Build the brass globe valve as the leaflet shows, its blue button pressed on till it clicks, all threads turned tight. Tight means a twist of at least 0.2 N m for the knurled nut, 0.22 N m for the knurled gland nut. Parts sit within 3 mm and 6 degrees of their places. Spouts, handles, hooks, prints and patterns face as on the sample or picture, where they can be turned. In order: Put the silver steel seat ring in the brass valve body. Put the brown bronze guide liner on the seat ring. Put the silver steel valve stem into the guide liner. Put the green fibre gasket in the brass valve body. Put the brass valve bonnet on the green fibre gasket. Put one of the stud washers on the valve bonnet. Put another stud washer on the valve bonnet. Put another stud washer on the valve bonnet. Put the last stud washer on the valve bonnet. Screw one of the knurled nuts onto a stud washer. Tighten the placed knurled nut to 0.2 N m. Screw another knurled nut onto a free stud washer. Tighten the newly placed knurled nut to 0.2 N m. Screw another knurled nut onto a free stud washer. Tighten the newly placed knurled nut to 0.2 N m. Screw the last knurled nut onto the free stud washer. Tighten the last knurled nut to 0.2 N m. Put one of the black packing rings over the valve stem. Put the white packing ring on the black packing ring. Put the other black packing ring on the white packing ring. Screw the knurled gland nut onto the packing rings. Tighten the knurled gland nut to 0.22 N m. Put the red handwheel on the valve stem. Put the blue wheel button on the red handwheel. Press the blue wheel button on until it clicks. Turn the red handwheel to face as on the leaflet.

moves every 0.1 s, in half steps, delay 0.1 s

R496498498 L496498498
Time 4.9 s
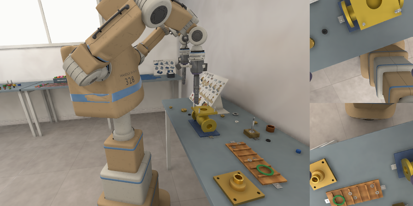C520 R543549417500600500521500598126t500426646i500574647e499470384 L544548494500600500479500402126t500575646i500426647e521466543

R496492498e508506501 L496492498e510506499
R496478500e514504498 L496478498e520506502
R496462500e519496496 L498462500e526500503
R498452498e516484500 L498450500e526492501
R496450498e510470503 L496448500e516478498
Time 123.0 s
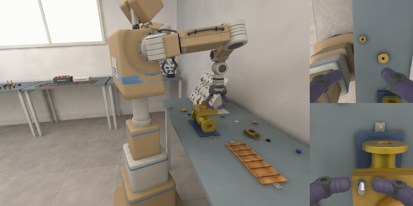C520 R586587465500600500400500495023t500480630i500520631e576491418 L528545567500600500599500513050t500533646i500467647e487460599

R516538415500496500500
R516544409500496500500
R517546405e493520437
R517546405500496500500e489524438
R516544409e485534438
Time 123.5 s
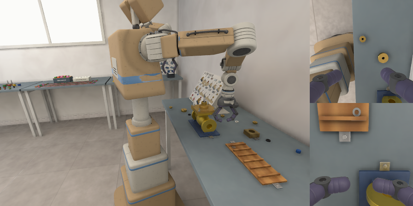C520 R590599441499600500400499492025t500479630i500521631e576496402 L528545567500600500599500513050t500533646i500467647e487460599

R514544411498496500500
R513538421
R511526441500498498500e484530462
R506516462
R500506480
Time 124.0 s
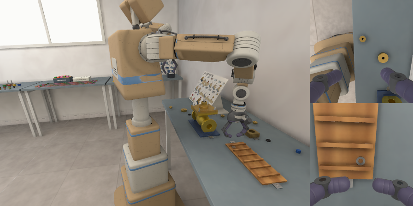C520 R594609422499600500401499489025t500479630i500521631e571504388 L528545567500600500599500513050t500533646i500467647e487460599

R498500496
hold
hold
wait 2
R498496502
R498496504
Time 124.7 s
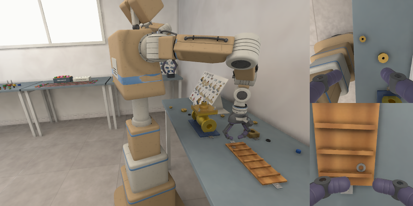C520 R595610420500600500401500489025t500479630i500521631e570505386 L528545567500600500599500513050t500533646i500467647e487460599

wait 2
R496496500
hold
R498506500
R496524500
R496540500
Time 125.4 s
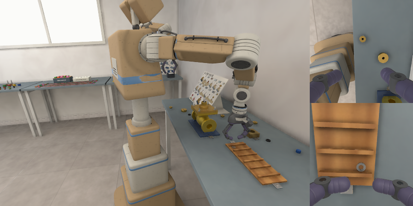C520 R595610421500600500401500489025t500479630i500521631e570506386 L528545567500600500599500513050t500533646i500467647e487460599

R496550500
R496544500
R496532500
R496514500
R496504500
